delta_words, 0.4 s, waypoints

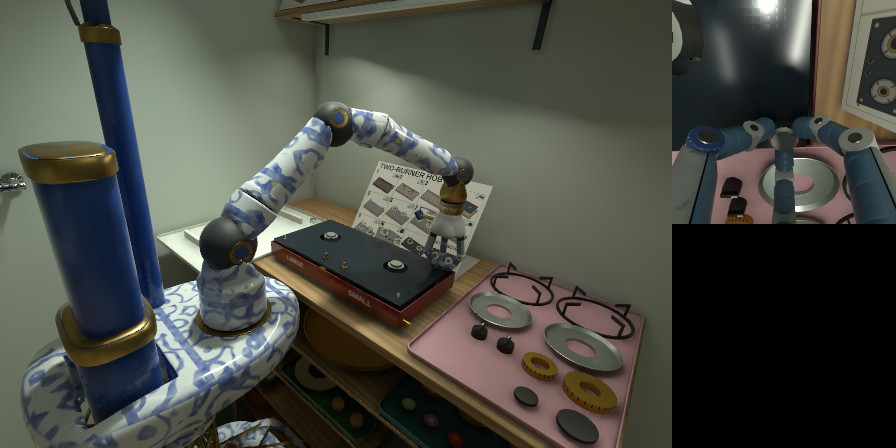R 306 440 811, 1 100 -1, 97 -1 23, 19, tips 0 -18 146, 15 8 146, -15 9 147. Base. Camera 527, 2 38 92, 100 -4 0

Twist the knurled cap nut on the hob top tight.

R up 3 cw 50 close 15t500510495i485494492m514490491 B500500500
